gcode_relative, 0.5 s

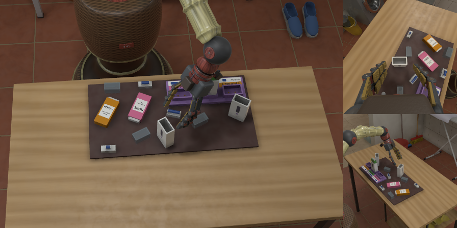R 726 81 985, 15 -44 -89, -94 -35 1, 83. Camera 1551 -171 2442, -49 14 -86, 21 98 4

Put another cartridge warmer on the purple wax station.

G91 G1 X-0.9 Y0.0 Z-19.7 A1.0 B0.4 C-1.6 S82.9
